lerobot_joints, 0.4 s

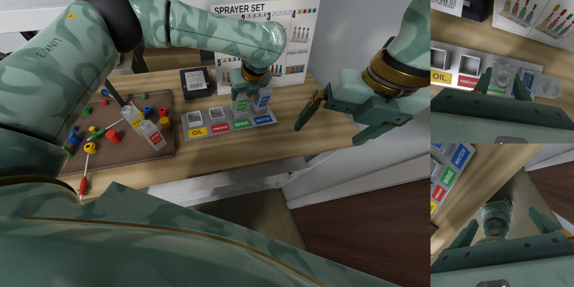R joints 121 43 -95 122 -107 109 -137, 398 -156 201, -1 0 -100, 0 -100 0, 110. L joints 107 13 -103 87 110 -101 138, 566 58 99, 29 17 -94, 52 -85 1, 43. Torso joints 277. Base. Head 18 60. Camera 155 20 455, 48 15 -87, 31 -95 0
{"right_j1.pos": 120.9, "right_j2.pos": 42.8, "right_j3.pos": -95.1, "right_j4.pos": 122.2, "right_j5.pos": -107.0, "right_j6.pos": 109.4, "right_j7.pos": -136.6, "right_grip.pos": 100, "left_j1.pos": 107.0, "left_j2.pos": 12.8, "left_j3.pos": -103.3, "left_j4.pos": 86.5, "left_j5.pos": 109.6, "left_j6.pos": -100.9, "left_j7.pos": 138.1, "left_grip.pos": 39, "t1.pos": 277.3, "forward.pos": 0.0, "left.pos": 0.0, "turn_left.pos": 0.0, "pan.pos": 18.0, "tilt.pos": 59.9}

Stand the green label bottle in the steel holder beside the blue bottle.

{"right_j1.pos": 120.9, "right_j2.pos": 42.8, "right_j3.pos": -95.1, "right_j4.pos": 122.2, "right_j5.pos": -107.0, "right_j6.pos": 109.5, "right_j7.pos": -136.6, "right_grip.pos": 100, "left_j1.pos": 107.1, "left_j2.pos": 12.9, "left_j3.pos": -103.3, "left_j4.pos": 86.6, "left_j5.pos": 109.6, "left_j6.pos": -100.9, "left_j7.pos": 138.0, "left_grip.pos": 53, "t1.pos": 277.3, "forward.pos": 0.0, "left.pos": 0.1, "turn_left.pos": 0.0, "pan.pos": 18.0, "tilt.pos": 59.9}
